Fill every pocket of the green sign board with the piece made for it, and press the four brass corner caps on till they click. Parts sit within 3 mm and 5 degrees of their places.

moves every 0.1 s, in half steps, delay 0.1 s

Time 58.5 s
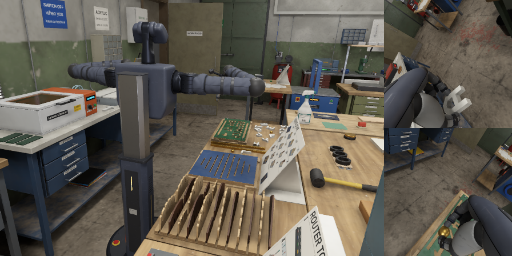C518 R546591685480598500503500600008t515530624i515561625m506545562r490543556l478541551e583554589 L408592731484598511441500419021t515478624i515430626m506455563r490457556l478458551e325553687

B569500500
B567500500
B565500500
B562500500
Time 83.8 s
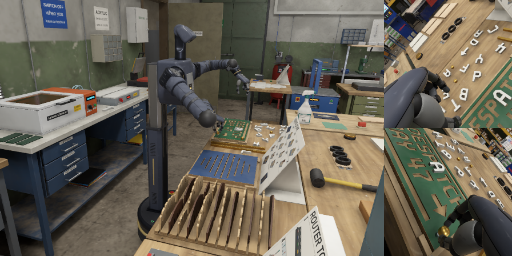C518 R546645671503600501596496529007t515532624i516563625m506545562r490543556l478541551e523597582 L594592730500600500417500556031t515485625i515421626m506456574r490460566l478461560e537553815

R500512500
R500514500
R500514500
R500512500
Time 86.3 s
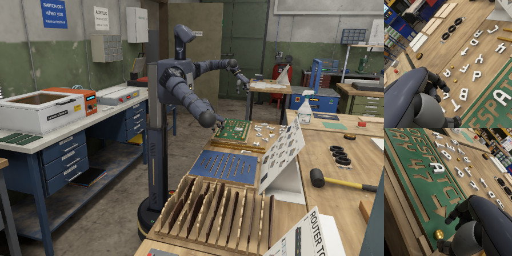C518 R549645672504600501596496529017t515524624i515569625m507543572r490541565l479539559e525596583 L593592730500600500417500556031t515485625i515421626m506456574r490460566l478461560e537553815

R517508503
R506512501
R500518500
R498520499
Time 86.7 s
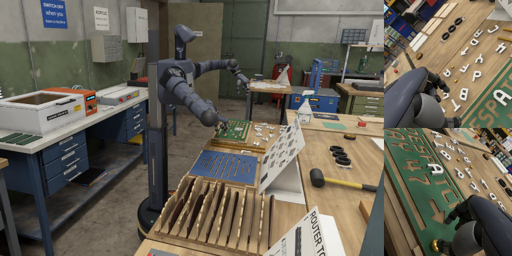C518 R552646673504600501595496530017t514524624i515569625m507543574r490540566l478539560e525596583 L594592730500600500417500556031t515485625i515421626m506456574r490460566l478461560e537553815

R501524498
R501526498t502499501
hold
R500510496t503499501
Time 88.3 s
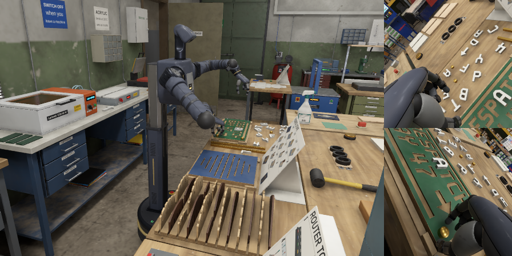C518 R547650671504600501596496529018t516523625i515569625m507543574r490540566l478539560e521599581 L593592730500600500417500556031t515485625i515421626m506456574r490460566l478461560e537553815

R500502500t499506500i499496500
R500502500i500495500
Rt500505500i500495500
Rt501505500i501495500
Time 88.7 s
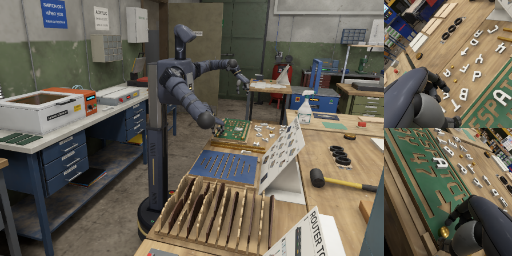C518 R547650671503600501596496529011t515528625i515565625m507543574r490540566l478539560e521599581 L593592730500600500417500556031t515485625i515421626m506456574r490460566l478461560e537553815

Rt501506500i501495500
Rt500503499i500498499
Rt501507498i501494498m500501499r500500499l501500499
R500500500t501512496i501491497m500500497r500500497l501500497
R500498500t501514496i501489497
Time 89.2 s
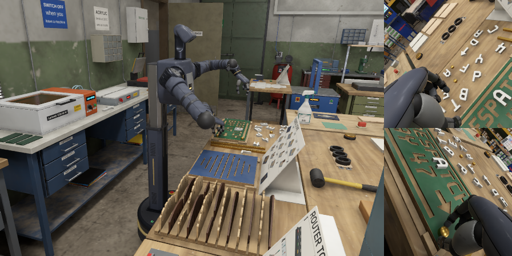C518 R547650671503600501596497529008t515530625i516562625m507544573r490540565l479539558e521599581 L593592730500600500417500556031t515485625i515421626m506456574r490460566l478461560e537553815

R500496500m500500497r500500497l501500497
R502494501i502489497m500500497r500500497l500500498
Rm500500497r500500497l500500498
Rm500500497r500500497l500500498
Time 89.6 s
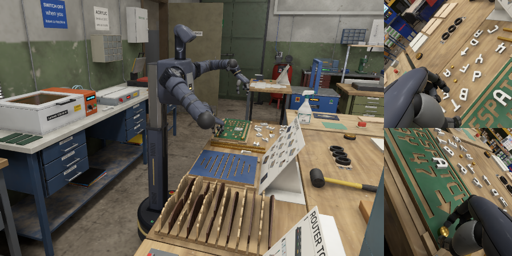C518 R547650671503600501596497529007t515530625i516561625m507544569r490540561l479539555e521599582 L594592730500600500417500556031t515485625i515421626m506456574r490460566l478461560e537553815

hold
Rm500500497r500501497l500501498
Rt501510497i501492497r500501498
Rt500503499i500497499m500500501r500500501l501500500
R500498500t500499500i500501500l500499501
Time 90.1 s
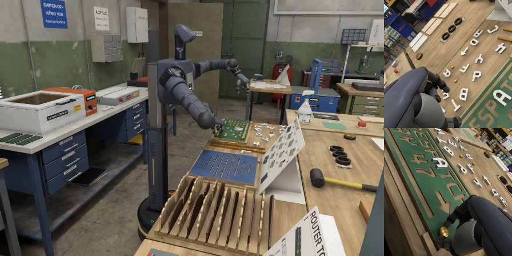C518 R547650671503600501596496529008t515529625i516561625m507544566r491540558l479540553e521599582 L594592730500600500417500556031t515485625i515421626m506456574r490460566l478461560e537553815

Rt500498500i500502500
R498496499t500498500i500504500
R498486499t500497500i500505500
R500478500t500495499i499507500m500500502r500500502l500500503
R500470500m499501503r500499503
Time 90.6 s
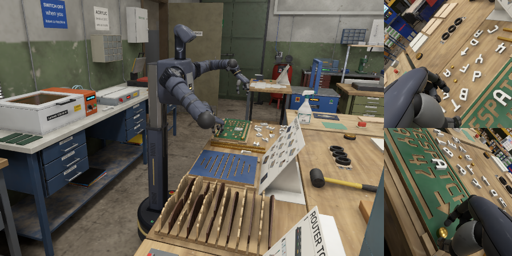C518 R547647671504600501596496529014t515526625i516566625m507544567r491540560l478539554e522598581 L594592730500600500417500556031t515485625i515421626m506456574r490460566l478461560e537553815

R500468500t500498500m499501504r500500502l500500503e514484499
R498480499m500500502r500500502l501500503
R500492500m500500502r500500502
Rm500500502
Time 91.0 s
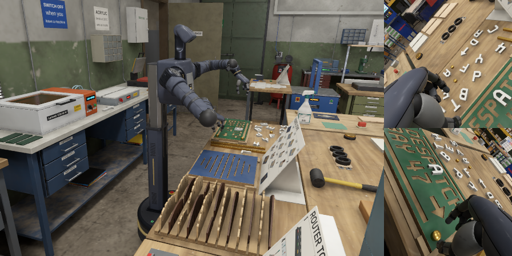C518 R547642671504600501596496529020t514523625i515571625m506544571r491540563l479539558e524596581 L594592730500600500417500556031t515485625i515421626m506456574r490460566l478461560e537553815

R500500500m500500502r499500502l500500501
R500498500m500500502 L503502499t500496500i500504500
R504484500 L513512494500504500500t501492499i501508499l500500499
R513466501500502500500m500500501r500501501 L527526490500508500500t500497500i500503500l501500500
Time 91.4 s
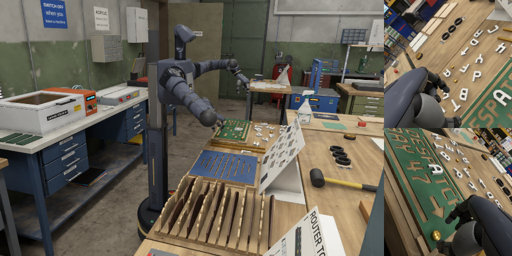C518 R547642671503600501596496529020t514523625i515571625m506544573r490539565l479539559e524595582 L594592729500600500417500556028t515483625i515423626m506456574r490460566l478461560e538553814

R530450492499504502500 L544540484500514500500
R544440475499506502500 L558550480498518499500
R554438446500508500500e494440458 L566558478498520499500
R555440421500510500500e472432436 L570564475499522497500e550506469
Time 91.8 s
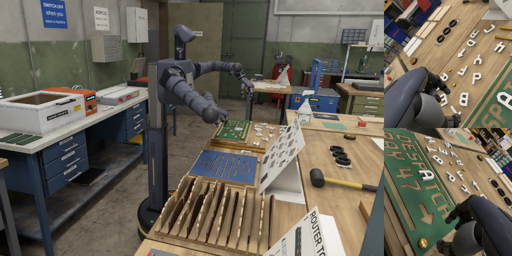C518 R554630667503600501597497526020t515523625i515571625m506544574r490540566l479539559e526586577 L604601726500600499424501565025t515481625i515425626m506456574r490460566l479461559e546555810

R547444398501510503500e445432422 L569564473499522497500e553506464
R536448385501510503500e424436419 L569562473499522497500
R524450378500510500500e405440420 L571564474499522497500
R512452375500508500500 L572566475498522496500
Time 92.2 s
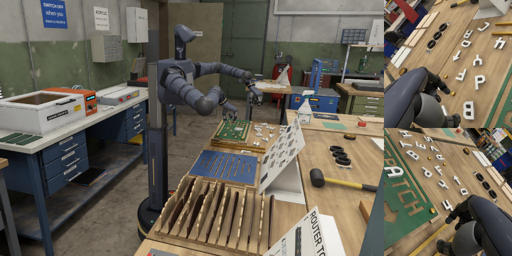C518 R564618645502600501598498518020t515523625i515571625m506544574r490540566l479539559e510572560 L620616720500600499436501577025t515481625i515425626m506456574r490460566l479461559e558557801

R499452377499508502500 L571566476497522498500
R487450382499510502500 L570564475498522499500
R477450388499510502500 L570564475499522497500
R469452397499510502500 L567566476499522497500
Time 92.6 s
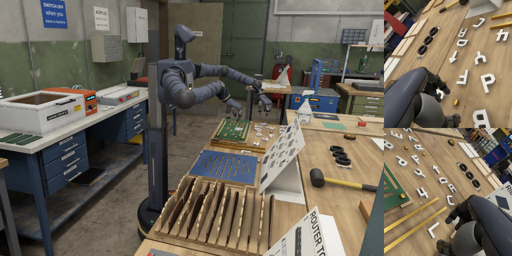C518 R563608618501600500599499512020t515523625i515571625m506544574r490540566l479539559e485562550 L635630714500600497450502587025t515481625i515425626m506456574r490460566l479461559e570565788

R463452407499510502500 L558566480499520497500
R459452419501508503500 L546564485498518499500
R464456433501508503500 L528554491498514499500
R474464446499508502500 L513540494499510497500
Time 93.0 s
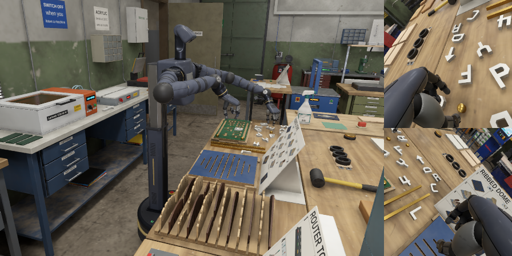C518 R556598600501600500600499506020t515523625i515571625m506544574r490540566l479539559e468557549 L646643711500600497462503593025t515481625i515425626m506456574r490460566l479461559e575574776

R487474458 L505522499
R497484468500504500500
R502492485 L502500501500500500500
hold
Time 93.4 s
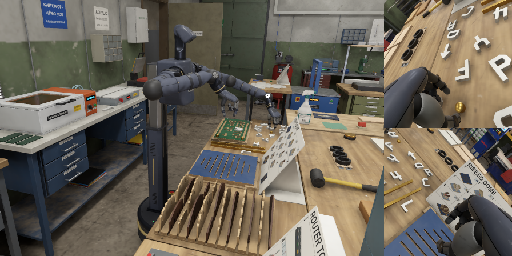C518 R552592590500600500600500501020t515523625i515571625m506544574r490540566l479539559e459555550 L648648710501600496466504594025t515481625i515425626m506456574r490460566l479461559e576578772

R500500500
hold
L497502501t500496500i500506500
R500500500 L497514501
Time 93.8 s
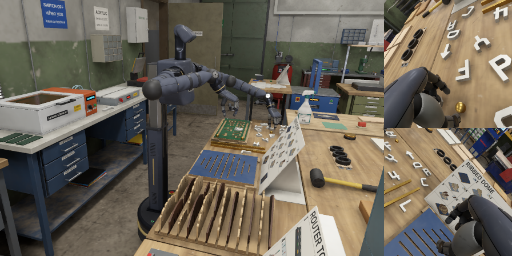C518 R552592590500600500600500501020t515523625i515571625m506544574r490540566l479539559e459555550 L648648710501600496467504594024t515480625i515426626m506456574r490460566l479461559e576578772

L499526502t500496500i500507500e499504495
L500528500t500495500i500507500
L500524500i500507500
L498520499t500495500i501507500
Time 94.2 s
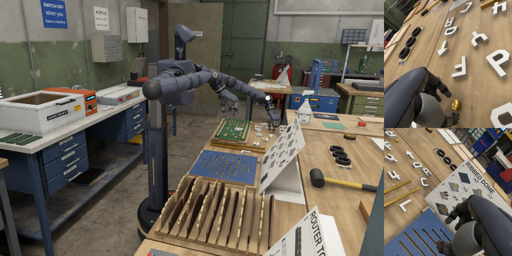C518 R552592590500600500600500501020t515523625i515571625m506544574r490540566l479539559e459555550 L648654710501600496467504594014t515475625i515435626m506456574r490460566l479461559e576580770

L499514502t500495500i501507500
L499508502t500495500i501507500
L500504500t500498500i500504499
L500504500t500494498i501508497m500500499r500500499l500499499
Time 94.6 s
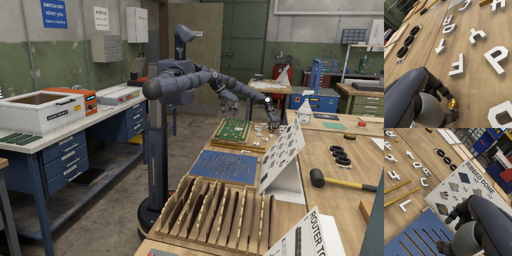C518 R552592590500600500600500501020t515523625i515571625m506544574r490540566l479539559e459555550 L648656710501600496467504594009t515472625i516440627m506456574r490460566l479461559e576581769

Lt501489496i502512495m500500497r500500497l500500498
Lt501488496i502513495l500500497
Lm500500497r500500497l501500497
Lm500500497r500500497
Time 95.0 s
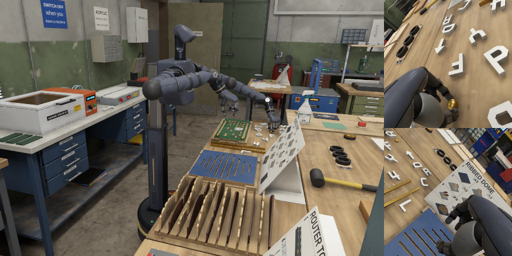C518 R552592590500600500600500501020t515523625i515571625m506544574r490540566l479539559e459555550 L648656710501600496467504594008t515471624i516441625m507456571r490460563l479461556e576581769

Li502512496m500500497r500500497l501499498
L499492502
L499478502m500500497r500500497l500500498
L498456503498506499500
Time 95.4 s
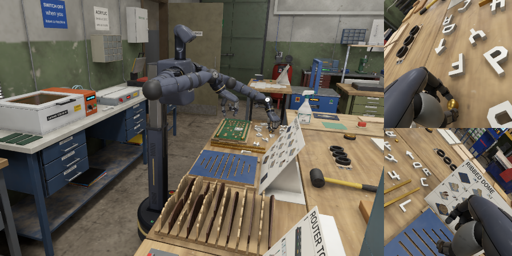C518 R553592590500600500600500501020t515523625i515571625m506544574r490540566l479539559e459555550 L647654710501600496467504594008t515472624i516441625m507456567r490460560l479460554e576580770

L490442510498512499500m500500497r500499497l500500498
L464440530500522500500
L438450552500530500500m500500497l500499499
L423470566500532500500e458478577
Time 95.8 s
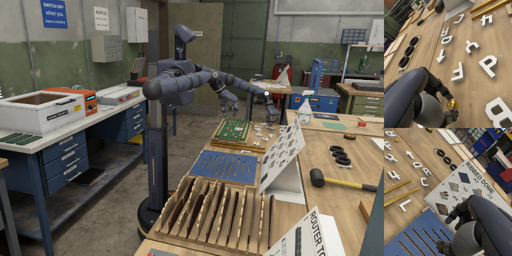C518 R553592590500600500600500501020t515523625i515571625m506544574r490540566l479539559e459555550 L640642716501600496481504598008t515472624i516441625m507456564r491459557l479460552e572575781

L415490571499532502500m500499498r499499499l500499499e454480573
L415500571501534503500
L415502571501534503500
L415500571499534502500r500498499l500499500
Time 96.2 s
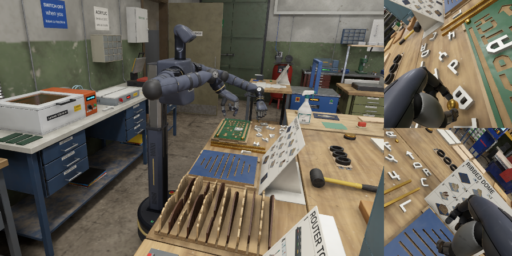C518 R552592590500600500600500501020t515523625i515571625m506544574r490540566l479539559e459555550 L622641732501600496506504600009t515472624i516441625m507455562r490459556l478459551e562571796

L412502572499534502500
L413502570499534502500
L415502571501534503500
L415500571502532501500
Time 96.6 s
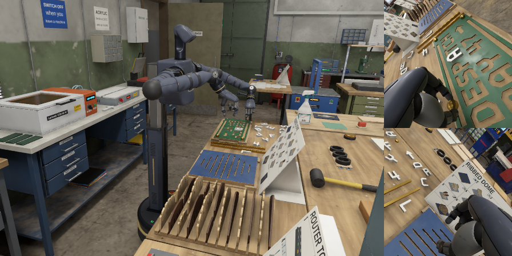C518 R552592590500600500600500501020t515523625i515571625m506544574r490540566l479539559e459555549 L603641747499600496530504595009t515472624i516441625m507455562r490457556l478458551e550568806

L415500571500532500500
L415502571499534502500
L416504569501534503500
L426508564501530503500
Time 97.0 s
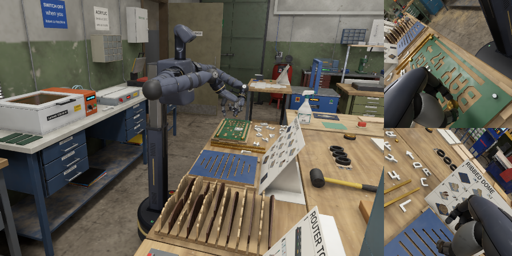C518 R552592590500600500600500501020t515523625i515571625m506544574r490540566l479539559e459555549 L585641762499600497553504585009t515472624i516441625m507455562r490457556l478458551e538562814

L440512553499524502500
L459516534499518502500
L476520518502512501500
L489514507502506501500
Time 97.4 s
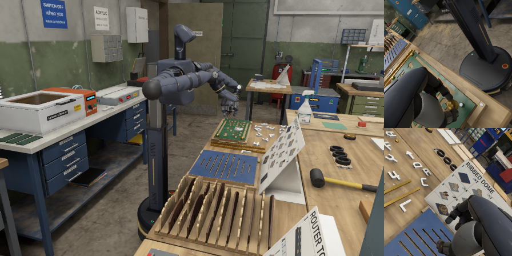C518 R552592590500600500600500501020t515523625i515571625m506544574r490540566l479539559e459555549 L576644771498600497564504577009t515472624i516441625m507455562r490457556l478458551e534559816

L496504502
hold
hold
L499502497
L499508495
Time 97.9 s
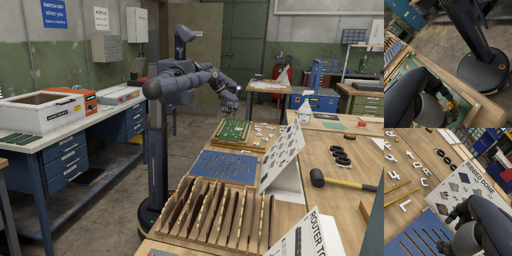C518 R552592590500600500600500501020t515523625i515571625m506544574r490540566l479539559e459555549 L575645771498600497565504576009t515472624i516441625m507455562r490457556l478458551e534559816

L498512496
L498512499
L500512500
L500512500
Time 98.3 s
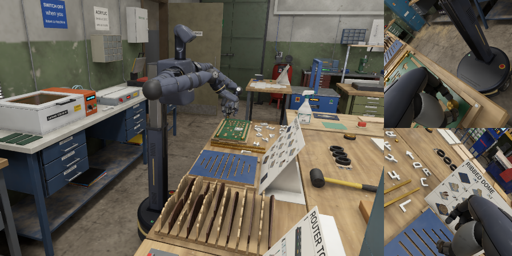C518 R552592590500600500600500501020t515523625i515571625m506544574r490540566l479539559e459555550 L575647770497600497565504576009t515472624i516441625m507455562r490457556l478458551e534560816

L500512500
L500510500
hold
hold
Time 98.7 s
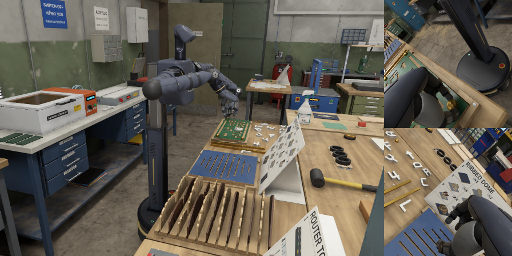C518 R552592590500600500600500501020t515523625i515571625m506544574r490540566l479539559e459555550 L575650770497600497565504576009t515471624i516441625m507455562r490457556l478458551e535561815

L500502500t501491498i501509497
Lt500497499i500503499
Lt500501500i500499500
L500498500t500502500i500498500
L500490500t500503500i500497500
L500482500t500504500i500496500
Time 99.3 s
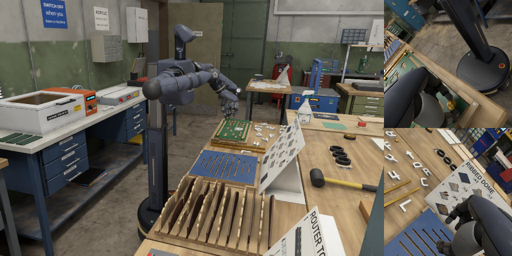C518 R552592590500600500600500501020t515523625i515571625m506544574r490540566l479539559e459555549 L575649770498600497565504576013t515474624i516438626m507455562r490457556l478458551e535561815

L500476500t500505500i500492500m500501505r500502504l501502503
L500474500t500501500i499493500m500501504l500501503
L500482500m500501508r500502507l500502505
Lm500501507l500501503
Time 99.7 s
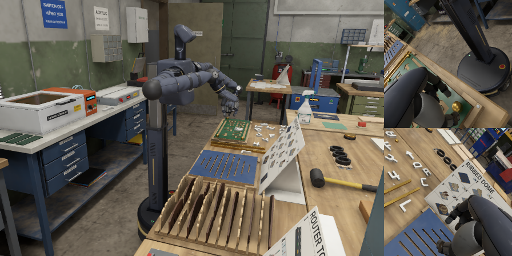C518 R552592590500600500600500501020t515523625i515571625m506544574r490540566l479539559e459555549 L575644770498600497565504576019t515477624i515430626m507456568r490459560l478460555e533559816

L500500500m500500503r500500504
Lm499500502r500500502l501500502
L497502498m499500502r500500502
L489504487r500500502
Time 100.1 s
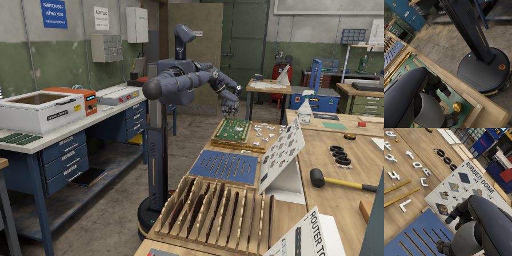C518 R552592590500600500600500501020t515523625i515571625m506544574r490540566l479539559e459555549 L575644770498600497565504576018t515476624i515430626m506457572r490460565l479461558e533559816

L482504478m500500502l500500502
L483506481
L490508490
L496514495
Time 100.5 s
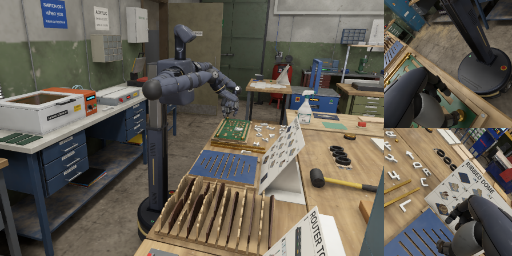C518 R552592590500600500600500501020t515523625i515571625m506544574r490540566l479539559e459555550 L572645767498600497565504576018t515476624i515429626m506457574r490459566l479461559e533559816

L498518499
L500520500
L500524500t499500501
L500524500
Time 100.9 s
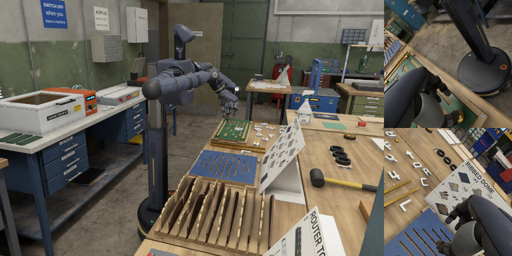C518 R552592590500600500600500501020t515523625i515571625m506544574r490540566l479539559e459555550 L572647766499600498564502576018t516476623i515429626m506457574r490459566l479461560e533559816

hold
L499508502
L501494503
L513492514
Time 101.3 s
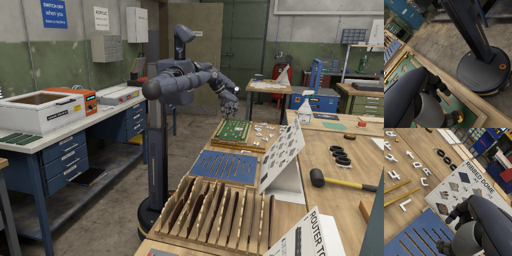C518 R552592590500600500600500501020t515523625i515571625m506544574r490540566l479539559e459555550 L571646767498600498565503576018t515476625i515429626m506457574r490459566l479461560e533559816

L522496526
L518508522
L510518510
L503520502
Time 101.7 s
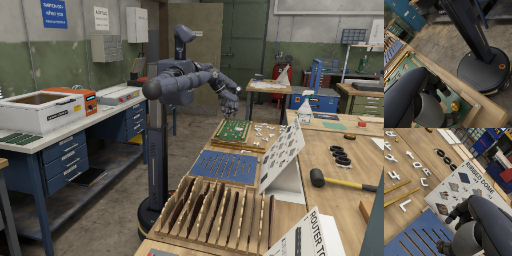C518 R552592590500600500600500501020t515523625i515571625m506544574r490540566l479539559e459555549 L575648771498600497565504576018t515476625i515429626m506457574r490459566l479461560e535560816

L502516501
hold
hold
hold
